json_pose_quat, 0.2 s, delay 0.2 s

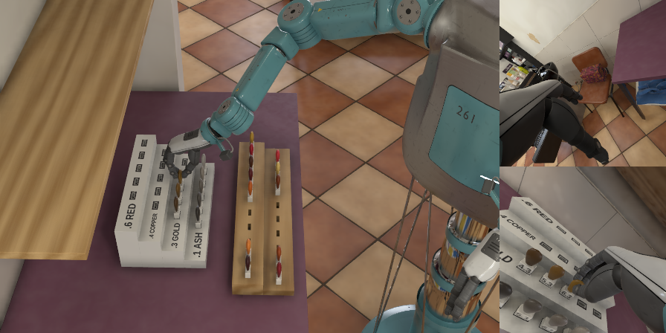R 446 -572 112, 12 -11 -99, 62 -77 16, 4, tips 15 39 124, 24 58 125, 6 59 124. L 372 170 269, 0 0 -100, -100 0 0, 96, tips 15 12 123, 21 -106 124, 4 -106 125. Base. Camera 1169 433 1247, -51 -54 -67, -72 69 0
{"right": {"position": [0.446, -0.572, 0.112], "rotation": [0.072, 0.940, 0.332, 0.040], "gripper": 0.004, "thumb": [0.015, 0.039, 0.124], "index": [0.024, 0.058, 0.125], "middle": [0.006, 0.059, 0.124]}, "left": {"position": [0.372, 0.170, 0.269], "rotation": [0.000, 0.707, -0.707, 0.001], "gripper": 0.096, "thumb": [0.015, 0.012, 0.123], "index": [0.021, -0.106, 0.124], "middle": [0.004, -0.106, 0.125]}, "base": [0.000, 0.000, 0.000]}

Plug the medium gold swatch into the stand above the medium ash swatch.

{"right": {"position": [0.445, -0.573, 0.123], "rotation": [0.069, 0.940, 0.332, 0.036], "gripper": 0.008, "thumb": [0.015, 0.036, 0.124], "index": [0.024, 0.060, 0.126], "middle": [0.006, 0.061, 0.125]}, "left": {"position": [0.373, 0.169, 0.269], "rotation": [0.000, 0.707, -0.707, 0.000]}}
